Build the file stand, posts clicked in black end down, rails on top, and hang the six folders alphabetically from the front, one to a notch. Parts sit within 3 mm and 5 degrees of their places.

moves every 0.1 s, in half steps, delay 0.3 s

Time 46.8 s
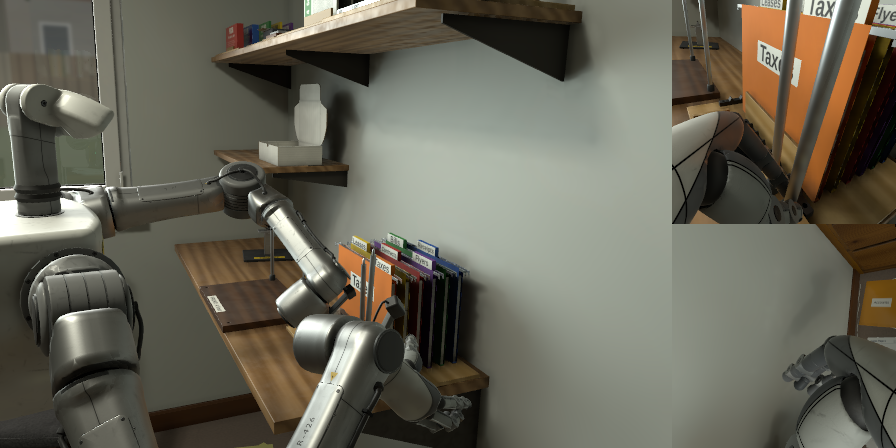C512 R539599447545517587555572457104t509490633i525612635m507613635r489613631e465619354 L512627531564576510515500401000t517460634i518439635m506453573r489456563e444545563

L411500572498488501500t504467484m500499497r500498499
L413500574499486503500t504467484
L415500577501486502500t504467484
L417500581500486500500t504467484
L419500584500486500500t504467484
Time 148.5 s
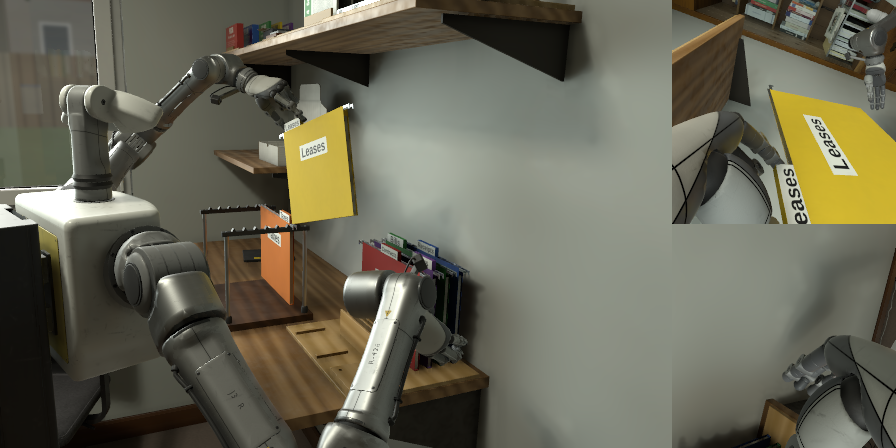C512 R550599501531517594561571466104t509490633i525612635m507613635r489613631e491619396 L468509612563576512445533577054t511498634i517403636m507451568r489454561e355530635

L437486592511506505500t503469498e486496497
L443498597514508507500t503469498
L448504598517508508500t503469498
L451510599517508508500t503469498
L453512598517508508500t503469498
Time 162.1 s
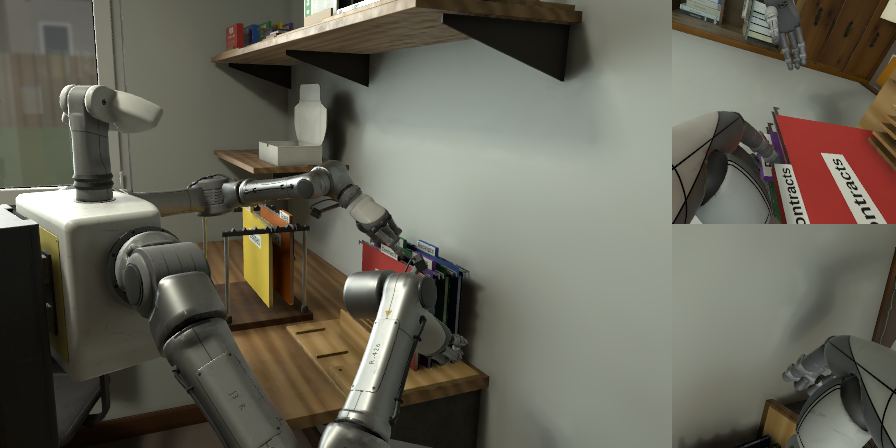C512 R550599501531517594561571466104t509490633i525612635m507613635r489613631e491619396 L533587580556580522457505590057t510500634i517400636m507453580r489457571e416563622

Lt501476500i501520500m500500496r500500497
Lt502467498i502529498
Lt501469498i501529498m500500497r500500497
Lt501469498i501531497m500500497r500500497
Lt501470498m500500497r500500497
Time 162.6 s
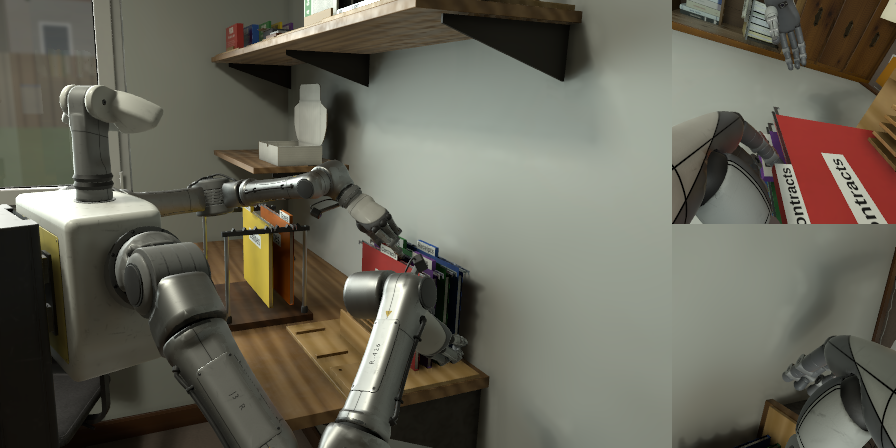C512 R550599501531517594561571466104t509490633i525612635m507613635r489613631e491619396 L533587580556580522457505590054t511498634i517403636m507453577r489457569e416563622

Lt501470498m500500497r500500497
L496498501t501469498m500500497r500499497
Lt501469498m500500497r500499497
Lt501469498m500500497r500499497
Lt501469498i502530498m500500497r500499498
Lt501469498m500499497
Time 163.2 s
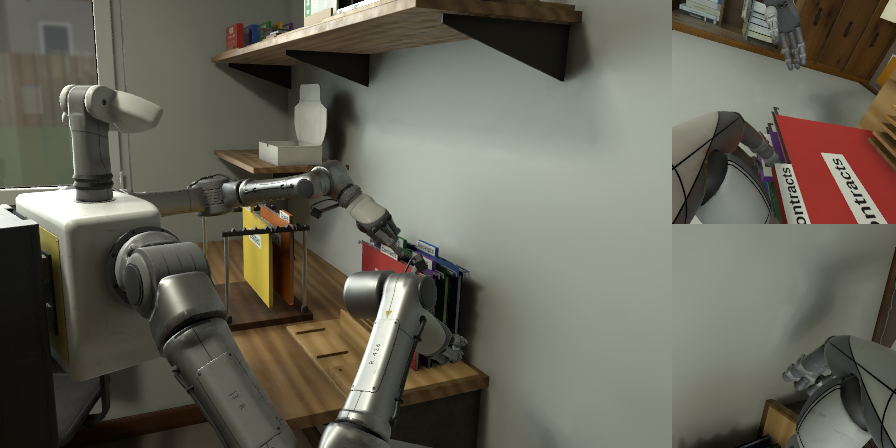C512 R550599500531517594561572466104t509490633i525612635m507613635r489613631e491619396 L533587580556580522457505590053t511497634i516403636m507452572r489456563e416563622

L494486502t501470498r500498499
L494468502t501470498i502531497
L496440501t501470498
L496414498t500470498e507444493
L495402496t501469498
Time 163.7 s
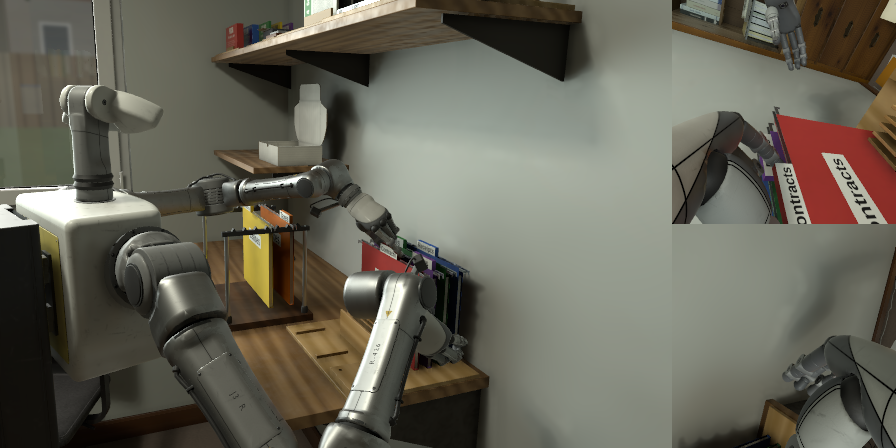C512 R550599501531518593561572466104t509490633i525612635m507613635r489613631e491619396 L533584580556580522457505590054t511497634i517403636m507451568r489454560e416562622

L494406499t501469498
L494424499t501469498
L496446501t501469498
L496468501t501469498
Lt501469498
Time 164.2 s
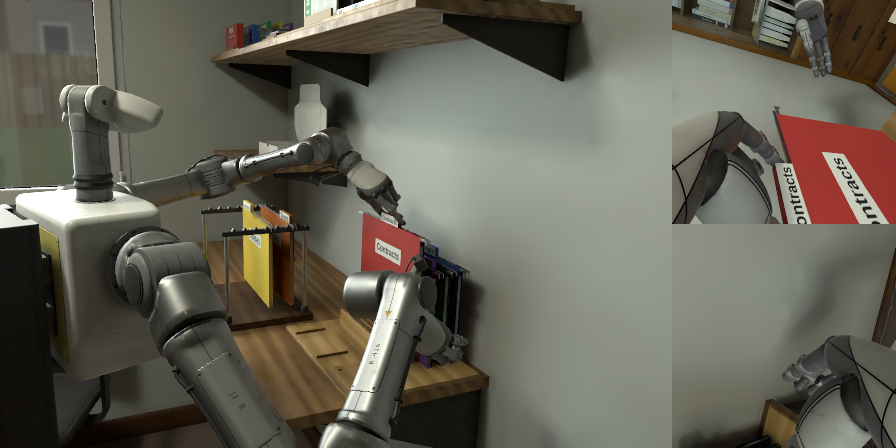C512 R550599500531517594561572466104t509490633i525612635m507613635r489613631e491619396 L533563580556580522457505590054t511498634i518403636m507451568r489453560e417548620

Lt501469498
Lt501469498
Lt501469498
Lt501469498
Lt501469498
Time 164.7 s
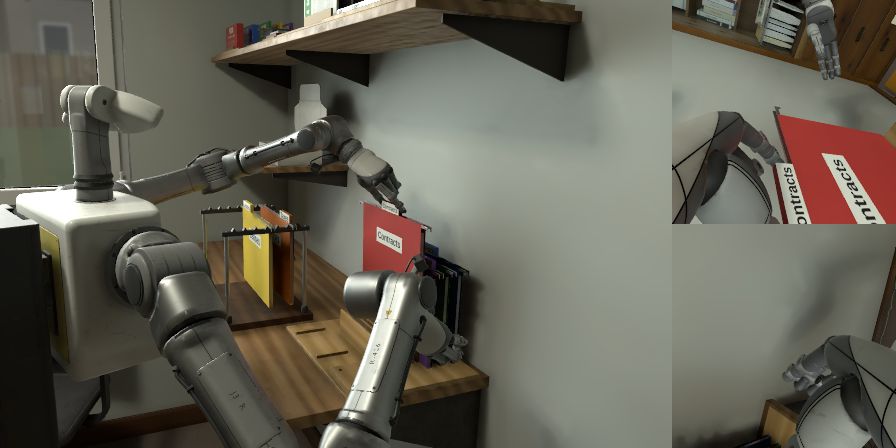C512 R550599501531517594561572466104t509490633i525612635m507613635r489613631e491619396 L533559580556580522457505590054t511498634i518403636m507451568r489453560e418546620

L496496501t501469498
L494496502t501469498
Lt501469498
Lt501469498
Lt501469498
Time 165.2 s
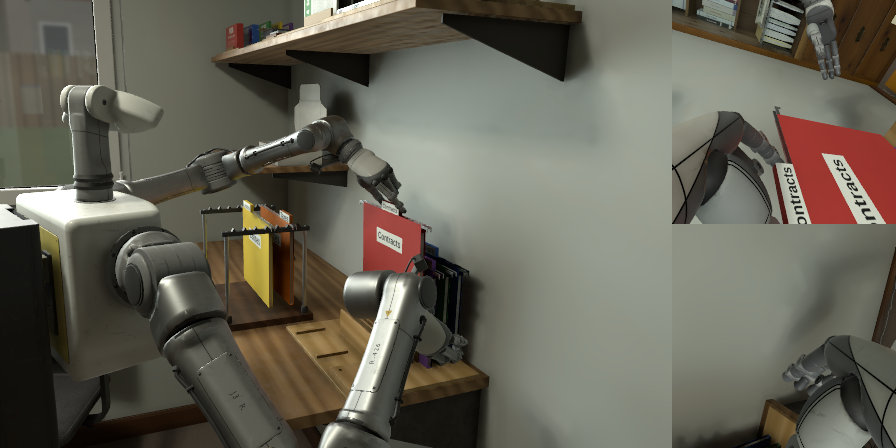C512 R550599501531517594561572466104t509490633i525612635m507613635r489613631e491619396 L533559580556580522457505590054t511498634i518403636m507451568r489453560e418546620

L493492497t501469498
L482478495t501469498
L467460491t501469498
L448438484t502469498
L435422479t502469498
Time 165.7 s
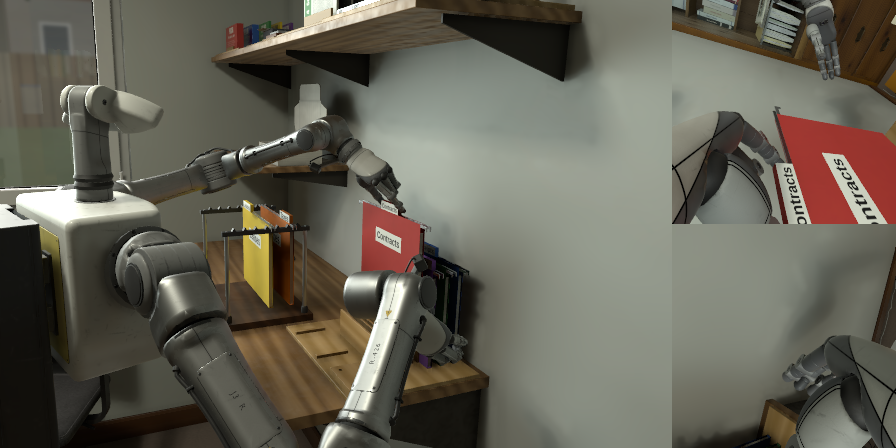C512 R550599501531517594561572466104t509490633i525612635m507613635r489613631e491619396 L532558580556580522457505590054t511498634i518403636m507451568r489453560e417546620

L428410476500502500500t502469498e468446507
L427410477t502469498e467444505
L424410481t502469498e466448504
L422412488t502469498e465454505
L418416500498502501500t502469498e457458508
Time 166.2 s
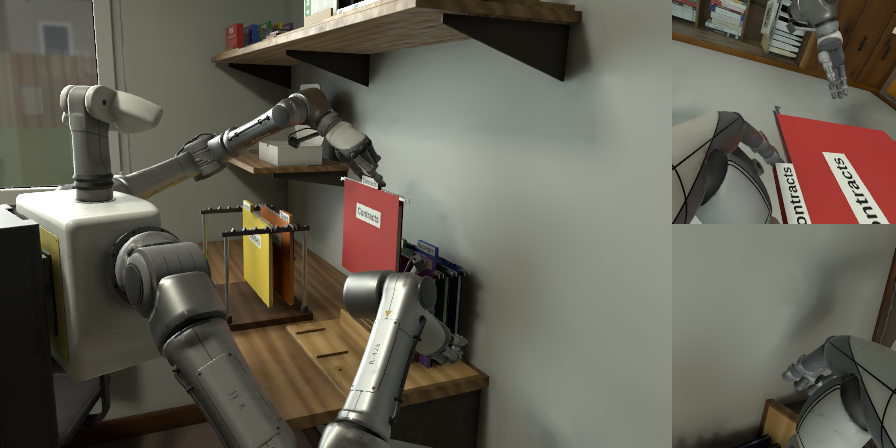C512 R550599500531517594561571467104t509490633i525612635m507613635r489613631e491619396 L516538575557579522457505590054t511498634i518403636m507451568r489453560e408534623

L413420511497502502500t502469498e449462510
L408430524t502469498e442474515
L406440540498500501500t502469498e436482520
L407452556497500499500t502469498e426494523
L410464566t502469498e425504525
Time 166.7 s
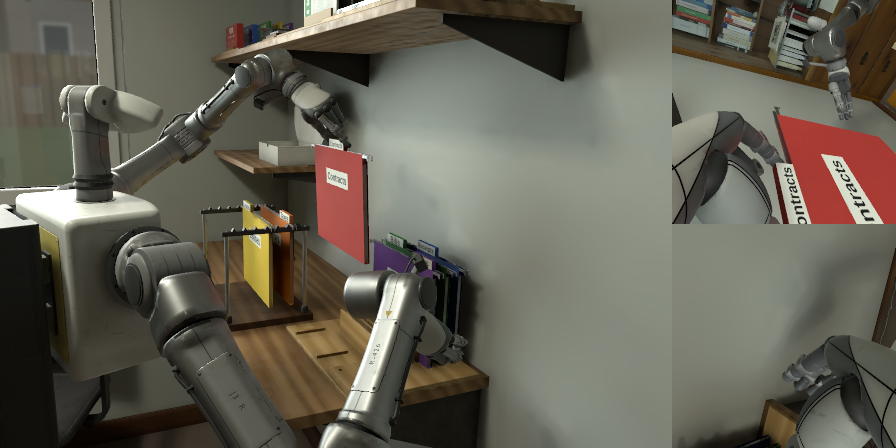C512 R550599500531517594561572467104t509490633i525612635m507613635r489613631e491619396 L495518575557580521458506590054t511498634i518403636m507451568r489453560e395524626

L414476576496498501500t502469498e426512523
L418484582t502469498e427516521
L422492587497500502500t502469498e426522519
L424496591496500501500t502469498e428524515
L425498592t502469498e430524511
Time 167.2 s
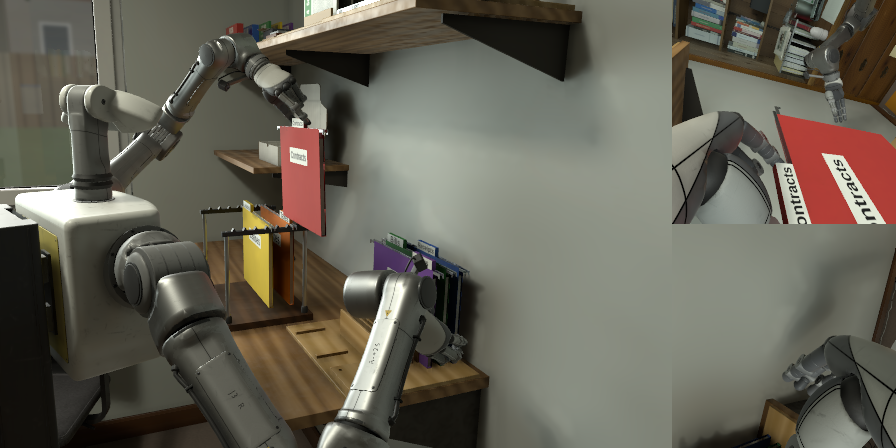C512 R550599501531517594561572466104t509490633i525612635m507613635r489613631e491619396 L473510593557580519457509590054t511498634i518403636m507451568r489453560e374525633

L425500592t502469498e435522508
L425498590497498499500t502469498e438520506
L425498590t502469498e443518502
L427500591t502469498e451514499
L427500591497500502500t502469498e456508496
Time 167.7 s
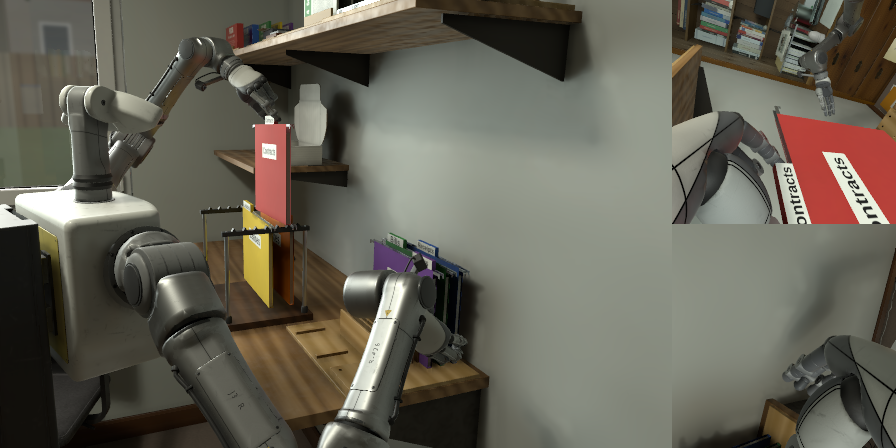C512 R550599501531517594561571466104t509490633i525612635m507613635r489613631e491619396 L454510617558579517457512590054t511498634i518403636m507451568r489453560e355531636

L425500590496498501500t502469498e462508497
L428498586497498499500t502469498e472508498
L433500579t502469498e482504498
L444500570498500501500t502469498e488500496
L459498550t502469498
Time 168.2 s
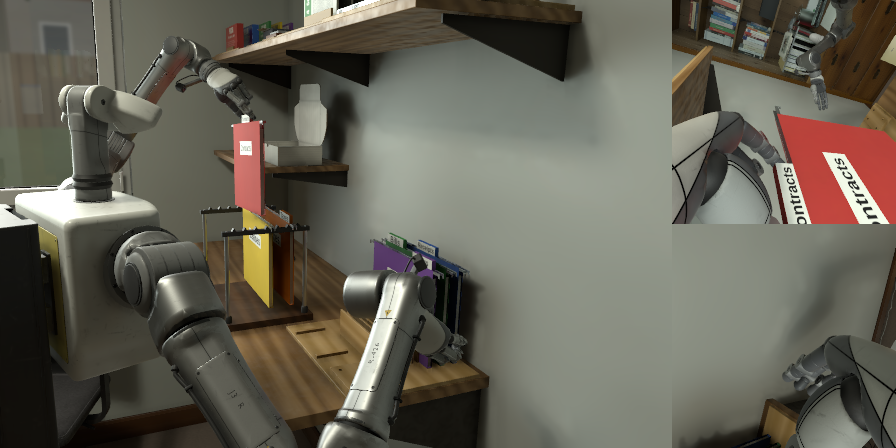C512 R550599501531517594561571466104t509490633i525612635m507613635r489613631e491619396 L435510640559579516456515589054t511498634i518403636m507451568r489453560e342534635

L471498532498498501500t502469498
L486498515t502469498
Lt502469498
L499496498t502469498i500530497
Lt503469498
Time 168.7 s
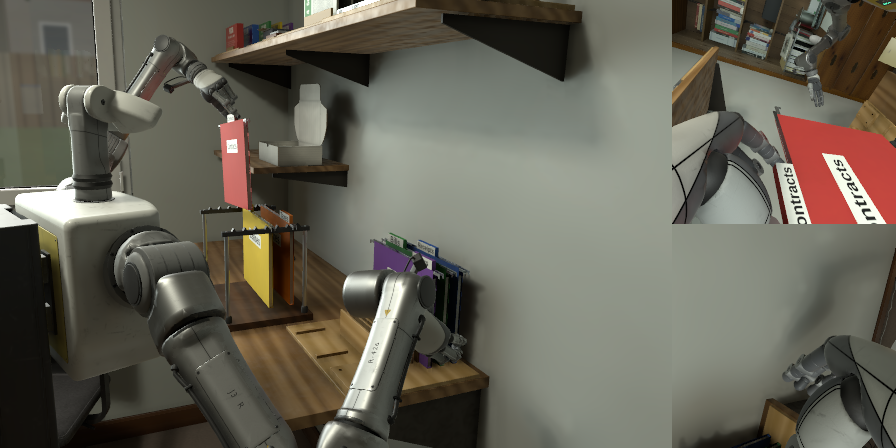C512 R549599501531518593561571466104t509490633i525612635m507613635r489613631e491619396 L425510653558580515456516588054t511498634i518403636m507451568r489453560e339534634

L498500497t503469498
L499510496501500497500t503469498
L498520494502500496500t503469498
L497530495502500496500t503469498
L496534501t503469498
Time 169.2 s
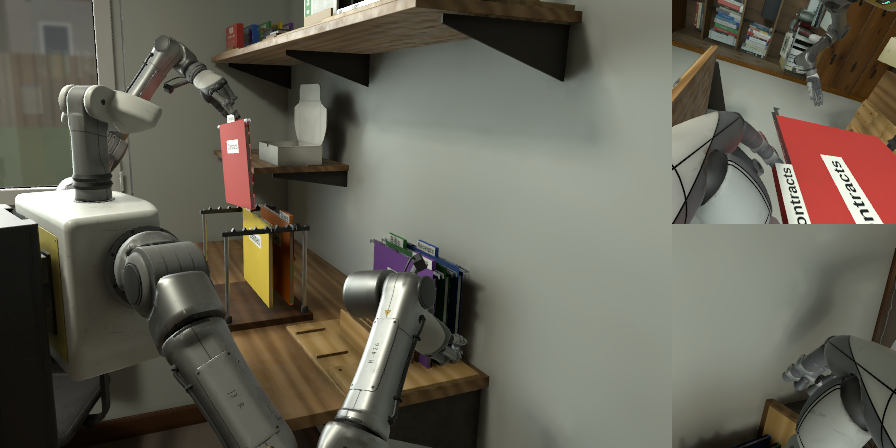C512 R550599501531518593561571466104t509490633i525612635m507613635r489613631e491619396 L425512653559580515456516588054t511498634i516403636m507451568r489453560e339535634

L493526507t503469498
L492512513t503469498
L490506514t503469498
L491506511t503469498
L493514505t502469498
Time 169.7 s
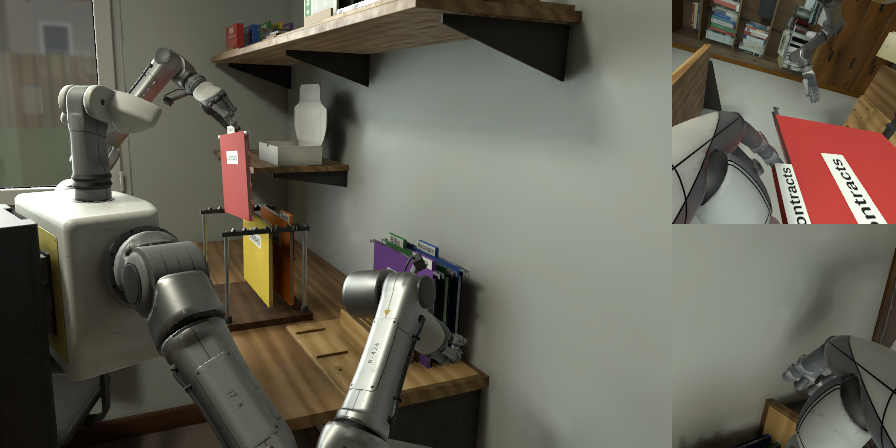C512 R549599501531518593561571466104t509490633i525612635m507613635r489613631e491619396 L425519654560578516456516588054t511498634i516403636m507451568r489453560e334539634

L496526498t502469498
L498540494t502469498
L500550490t502469498e472514495
L505564482504500502500t502469498e464514490
L508574476507500503500t502469498
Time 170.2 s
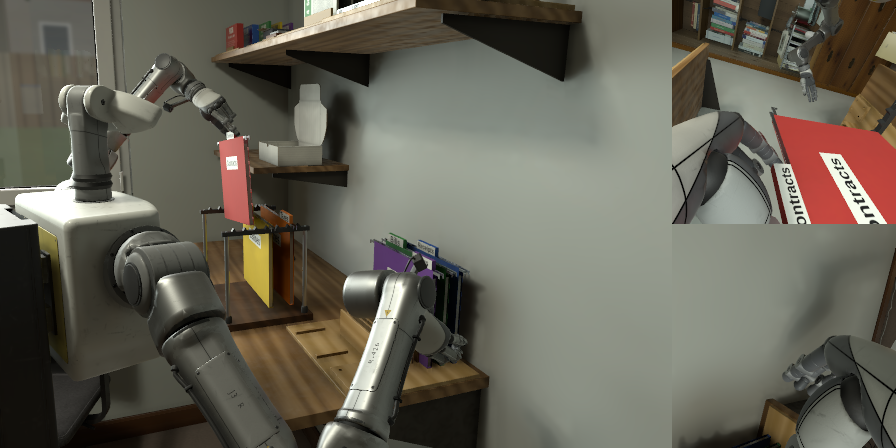C512 R550599501531517594561571466104t509490633i525612635m507613635r489613631e491619396 L424525656560578515456516588054t511497634i516403635m507451568r489453560e331542634

L508584473507500503500t501469498
L508588473507500503500t501469498
L505590479509500503500t501469498i502530498
L503588483507500503500t501469498e469510487
L501588487504500502500t501469498e476508490
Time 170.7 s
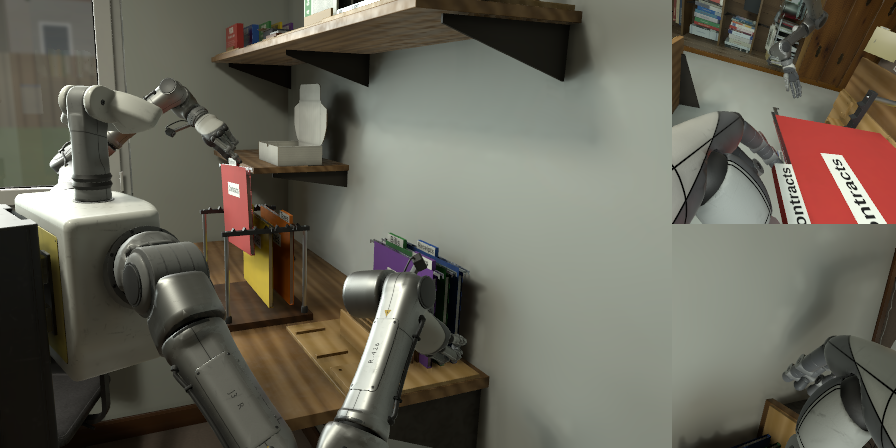C512 R550599501531518594561571466104t509490633i525612635m507613635r489613631e491619396 L426547651558579519456511589054t511498634i516403636m507451568r489453560e320546630

L500584490503500501500t501469498e479508490
L498570494t501469498
L498550497t501469498
L496534498t501469498
L498524497t501469498
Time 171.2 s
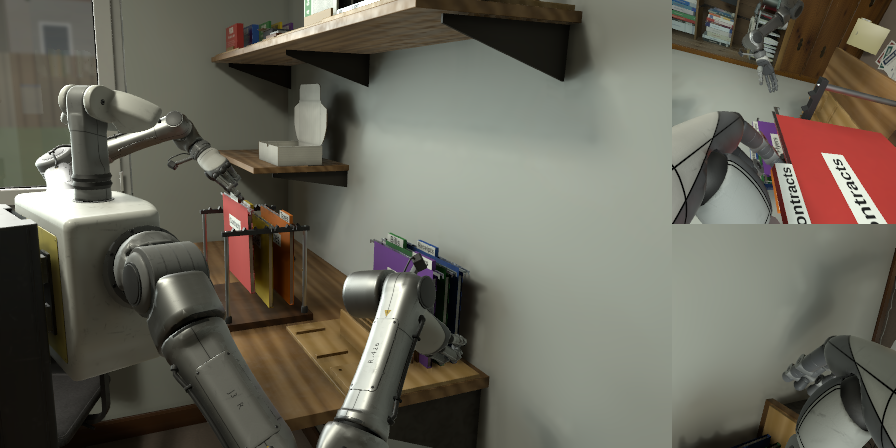C512 R549599501531518593561571466104t509490633i525612635m507613635r489613631e491619396 L427570648557579523455507589054t511497634i517403636m507451568r489453560e313548627

L498518497t501469498
L499514498t501469498
L499508498t501469498
Lt501470498
Lt500469498
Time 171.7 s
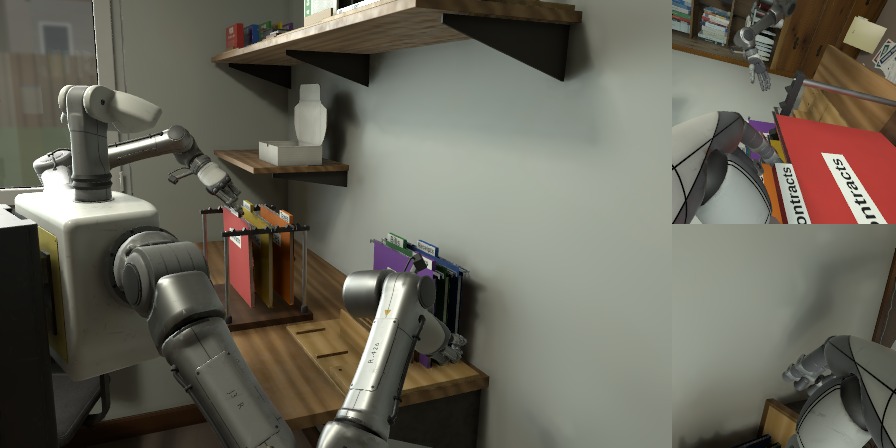C512 R549599501531518593561571466104t509490633i525612635m507613635r489613631e491619396 L427578649557579523455507589054t511497634i517403636m507451568r489453560e312550627

Lt500469498
Lt500469498
Lt500469498
L499498496t500469498
Lt500469498
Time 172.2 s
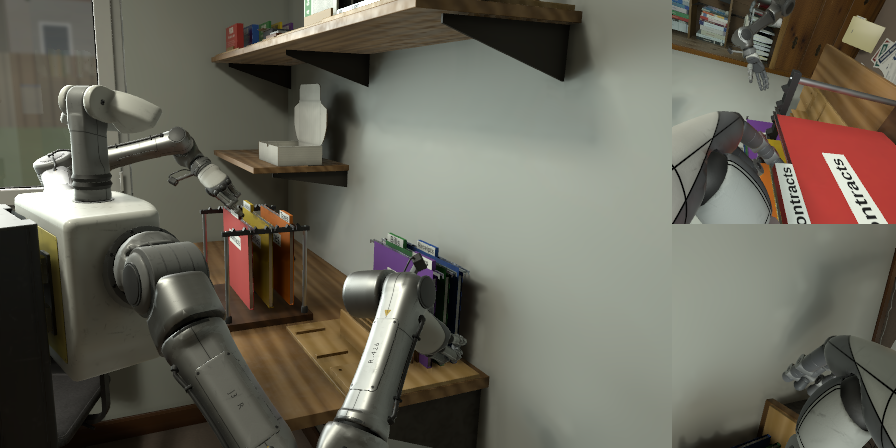C512 R549599501531518593561571466104t509490633i525612635m507613635r489613631e491619396 L427578649557579523455506589054t511498634i517403636m507451568r489453560e312550627

L499498496t500469498
Lt500469498
Lt500469498
Lt500469498
L499498498t500484500i501516500
Lt500501500i500501500
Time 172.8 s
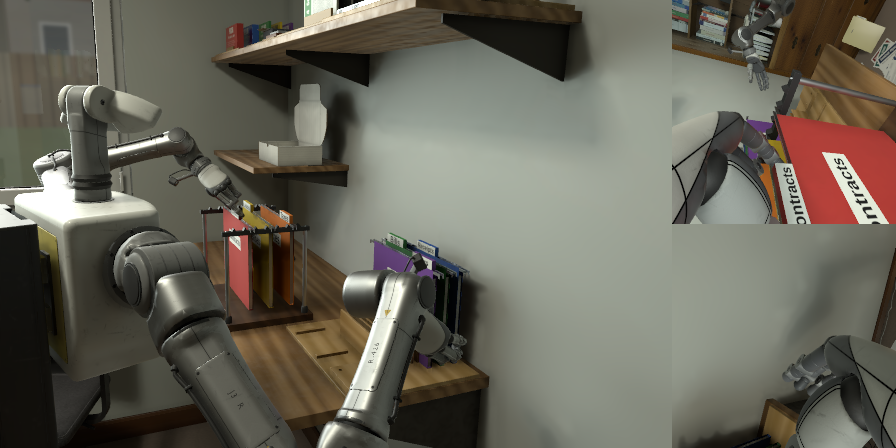C512 R550599501531517593561571466104t509490633i525612635m507613635r489613631e491619396 L428578648557579523455506589054t511498634i517403636m507451568r489453560e312550627

L499496498i500499500
hold
Lt500499500i500499500
Lt500500501i500499500
L499486496t499504500i499495500m500500501
L501464494t499509500i499490500m500501506r500502505
L517456479m500502508r500503507
L544464455t500503500m500502508r500503507
L565480436500502500500m500500506r500501506
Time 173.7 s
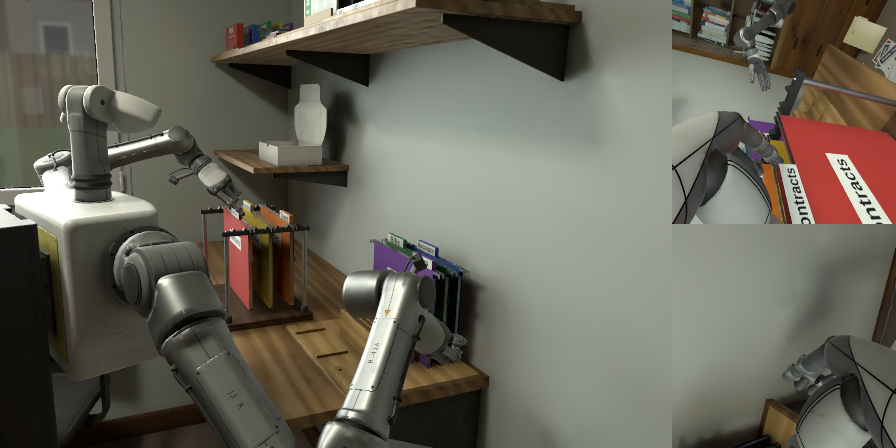C512 R549599501531518593561571466104t509490633i525612635m507613635r489613631e491619396 L428575648557579523455507589065t510504634i517395636m507452570r489454561e312550627

L576494427t500499500m500499504e555516528
L577502425499500498500r500500503
L576502424498500497500
L576504424
L576504424m500500501
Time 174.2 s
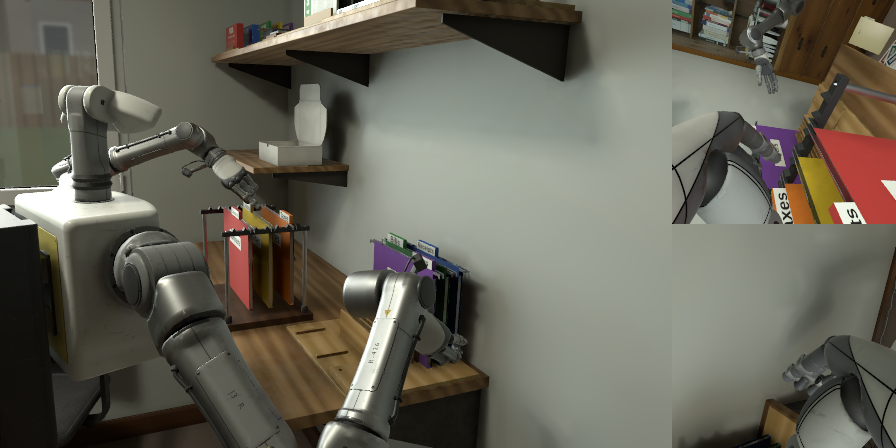C512 R550599501531518593561571466104t509490633i525612635m507613635r489613631e491619396 L445570633557579522456507589069t509507634i517390635m507453579r489457571e325553633

L577504425498502497500e584514520
L577506425
L576506427
L579504427
L581504430499500498500
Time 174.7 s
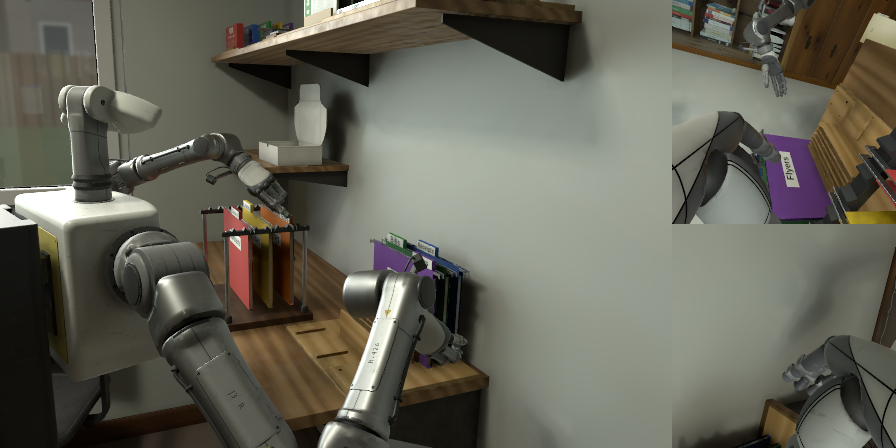C512 R550599501531518593561571466104t509490633i525612635m507613635r489613631e491619396 L466572613558579520456509590070t509508633i517390635m507453580r489457571e346558639

L582506432
L584506435
L585504437
L585502440
L587502443
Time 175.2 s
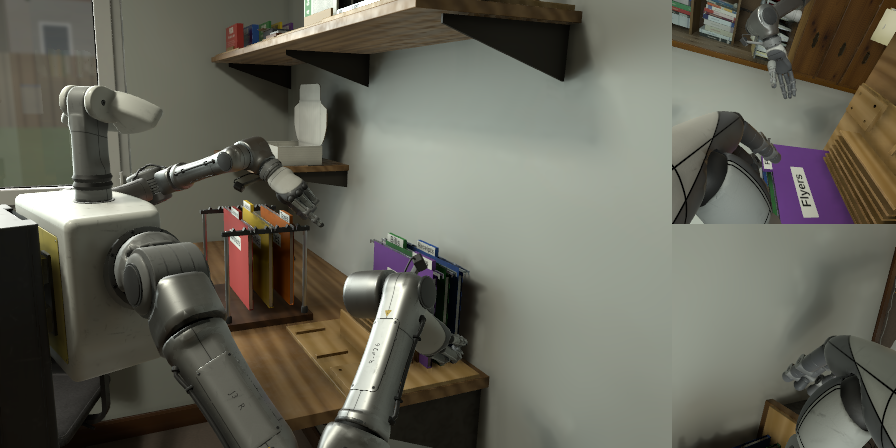C512 R550599501531518593561571466104t509490633i525612635m507613635r489613631e491619396 L488573594558579520457509590070t509508633i517390635m507453580r489457571e374561639

L588504445502500499500
L590504448
L592502450503500498500e595492455
L593502451
L594500453503500498500
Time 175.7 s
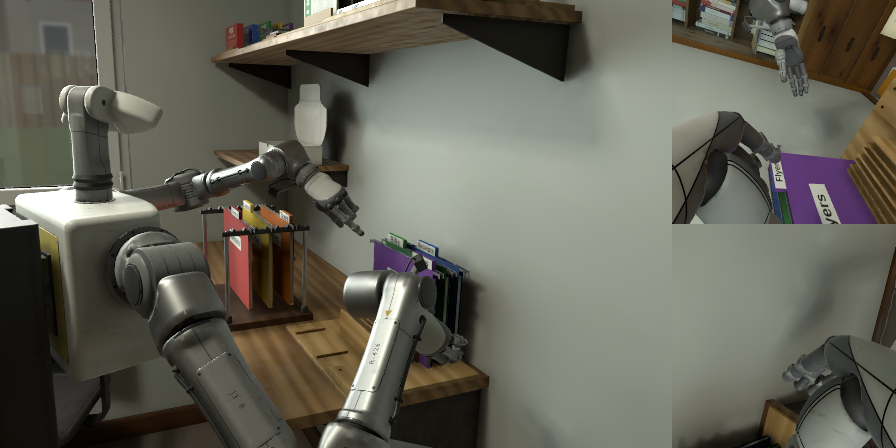C512 R550599500531518593561571466104t509490633i525612635m507613635r489613631e491619396 L513574579557579520457508590070t509508633i517390635m507453580r489457571e401562631

L595502455
L590502458503500501500
L582502461
L568500468503500498500
L549500479
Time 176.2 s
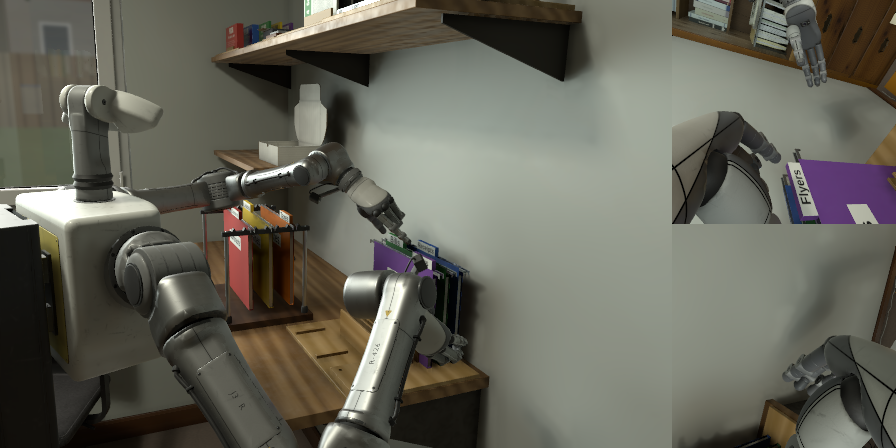C512 R550599500531518593561572466104t509490633i525612635m507613635r489613631e491619396 L538575566557579522457506590070t509508633i517390635m507453580r489457571e425558615

L525500490
L507500500
L498498501
L497498502
L497498499500500500500
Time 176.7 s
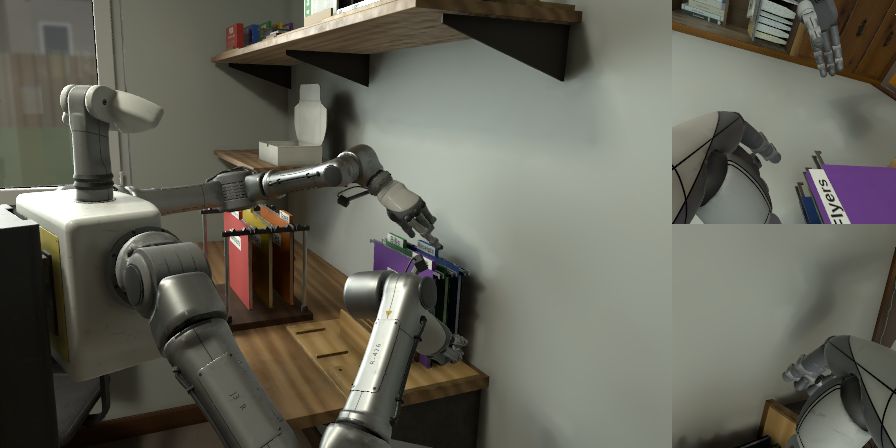C512 R550599500531517593561572466104t509490633i525612635m507613635r489613631e491619396 L550575560557579523457505590070t509508633i517390635m507453580r489457571e434557605

hold
hold
hold
L495498503
L493498505
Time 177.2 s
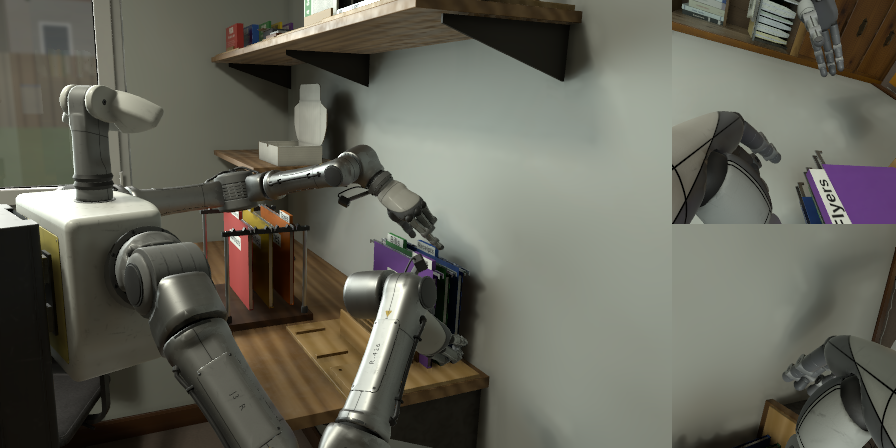C512 R550599500531517594561572466104t509490633i525612635m507613635r489613631e491619396 L550575560557579523457505590070t509508633i517390635m507453580r489457571e434556605

L493496505
hold
hold
hold
L496514498
L496530498
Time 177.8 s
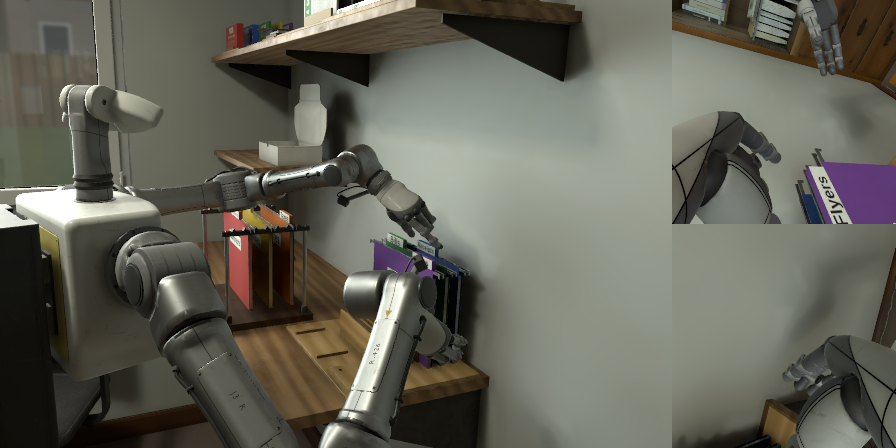C512 R550599501531517594561571466104t509490633i525612635m507613635r489613631e491619396 L550575561557579523457505590070t509508633i517390635m507453580r489457571e434557606

L496540501
L496540501t501497500i500503500
L496536501t501494500i500507500
L496524498
L496512498t501495500i500506500
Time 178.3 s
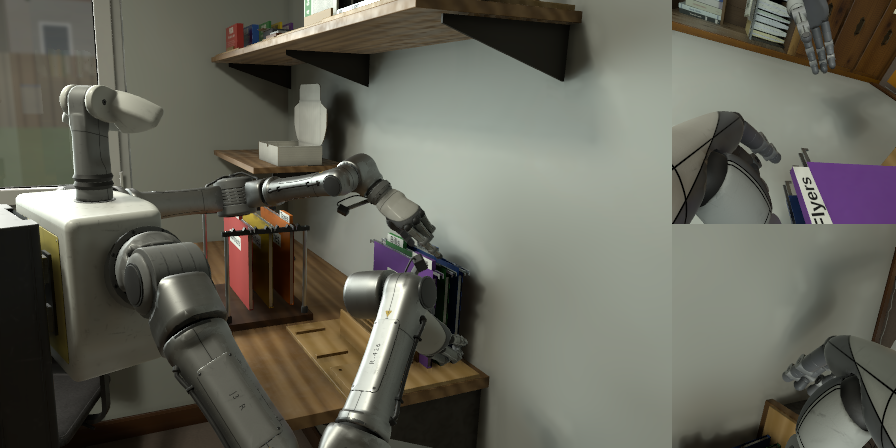C512 R550599500531517594561572466104t509490633i525612635m507613635r489613631e491619396 L550582561557579523457505590070t509508633i517391635m507453580r489457571e434560606

L496502501t501494500i500506500
Lt501494500i500506500
Lt500499500i499506500
Lt500493501i500508501m500500499
Lt501481501i501519501m500500497r500500497
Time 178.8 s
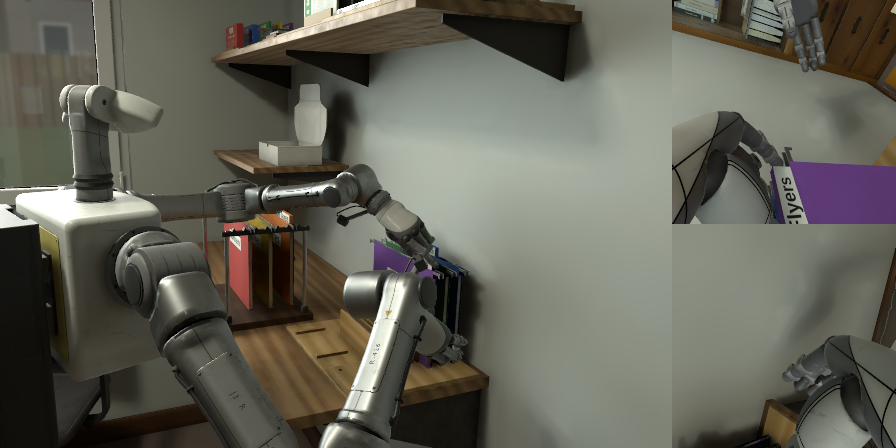C512 R550599501531517594561571466104t509490633i525612635m507613635r489613631e491619396 L550587561557579523457505590056t511499633i517401635m507453580r489457571e433564606

Lt502469499i502529499m500500496
Lt502468498i502531497r500500497
Lt502468498m500500497r500500497
Lt501469498m500500497r500500497
L497496499t501469498m500500497r500500497
L496478501t501469498m500500497r500500497
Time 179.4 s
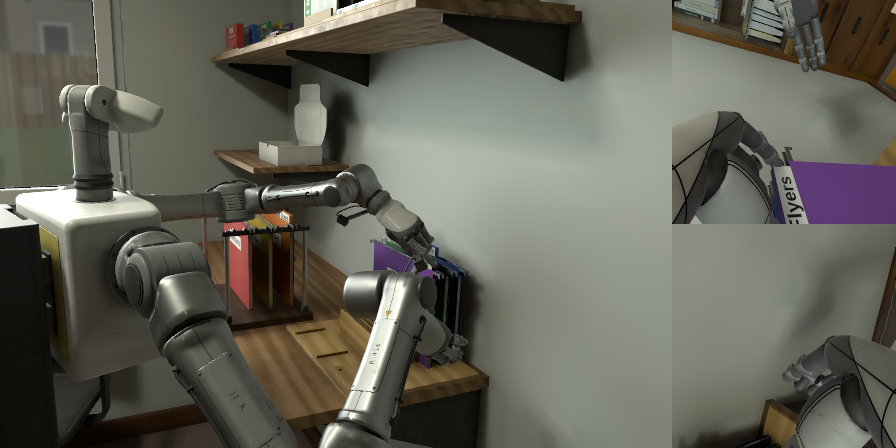C512 R550599500531517594561571466104t509490633i525612635m507613635r489613631e491619396 L550586561557579523457505590053t511497634i517403636m507452575r490457567e433564606

L496454501t501469498m500500497r500499497e505468497
L496426501t501468498m500500497r500499497e505452494
Re501500502 L494406499t501468498m500500497e510442486
L493404497t501468498m500500497r500499498e512438482
L495418496t501468498m500499498e511446480
L497434499503500501500t501468498r499498499
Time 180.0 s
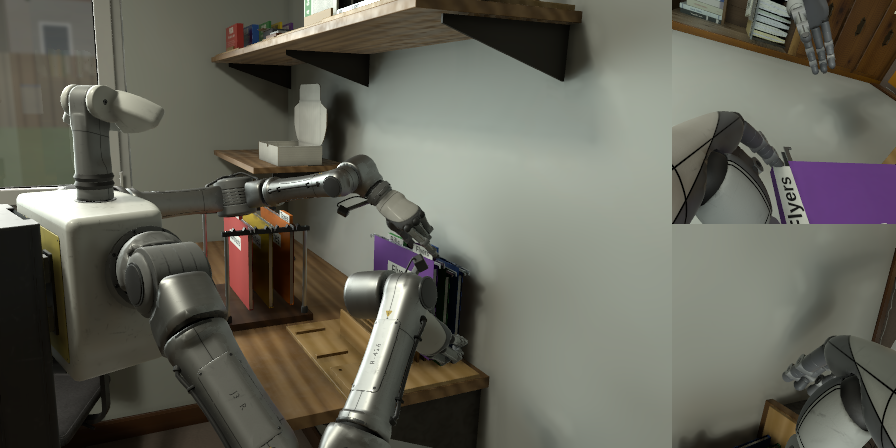C512 R550599501531517594561572466104t509490633i525612635m507613635r489613631e490619396 L550576561557579522457506590053t511498634i516403635m507452571r489456562e434555606

L496456501t501468498m500499499
L496476501t501468498
L494490499t501468498
Lt501468498
Lt501468498
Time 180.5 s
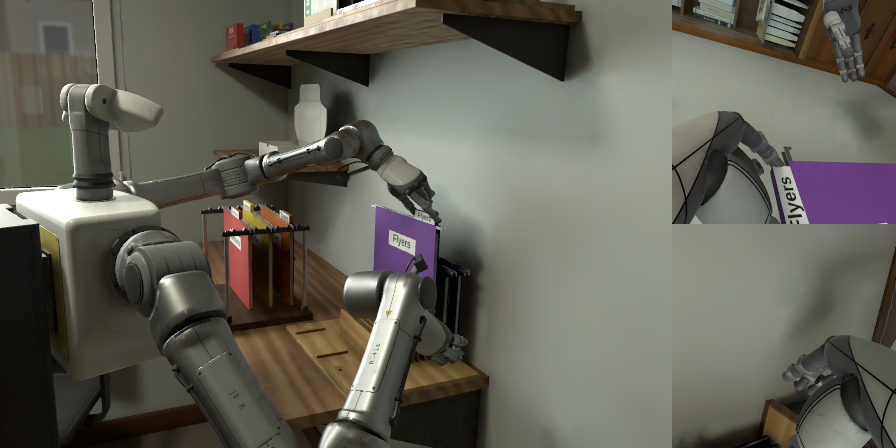C512 R550599500531517594561572466104t509490633i525612635m507613635r489613631e491619396 L550559561557579523457505590054t511498634i516403635m507451568r489454561e435546603

Lt501468498
Lt501468498
L494496499t501469498
Lt500469498
Lt500468498
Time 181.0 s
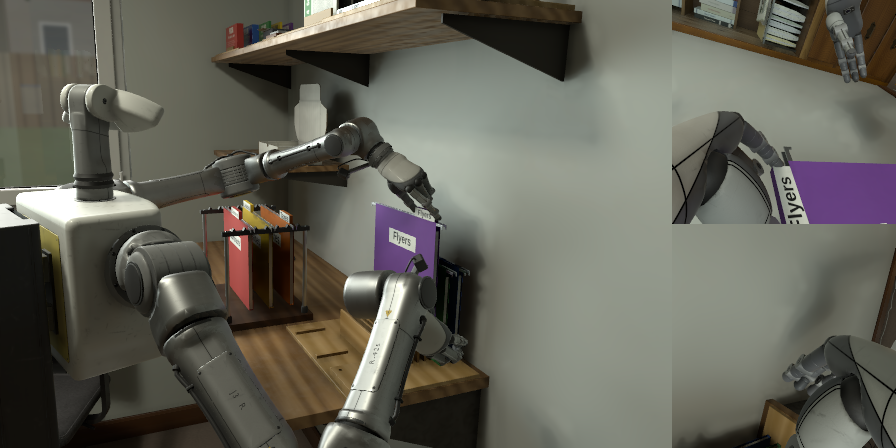C512 R550599501531517594561572466104t509490633i525612635m507613635r489613631e491619396 L550559561557579523457505590054t511498634i516403635m507451567r489454561e435546603

Lt500468498
Lt500468498
Lt500468498
L488490496t500468498
L475478495t500468498
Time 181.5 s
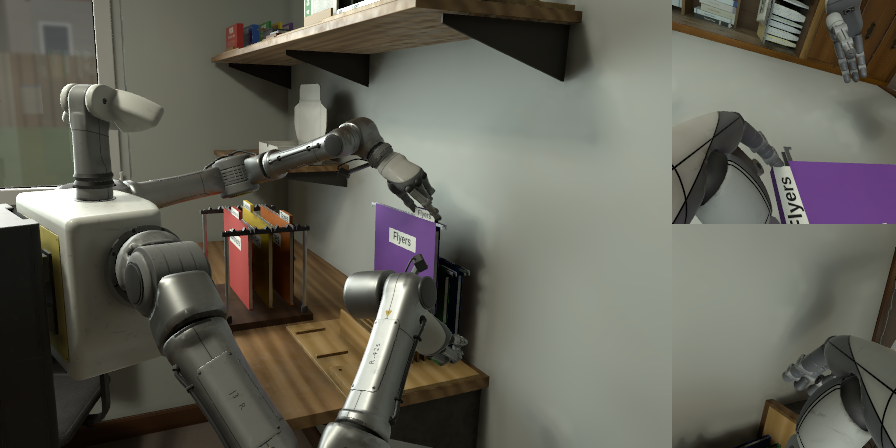C512 R550599501531517594561572466104t509490633i525612635m507613635r489613631e491619396 L550559561557579523457505590054t511498634i516403635m507451567r489454561e435546603

L456462496503498501500t500469498
L439448496502494499500t500469498
L425436493500494500500t500469498
L416428494500494500500t500468498
L412424495501494502500t500468498
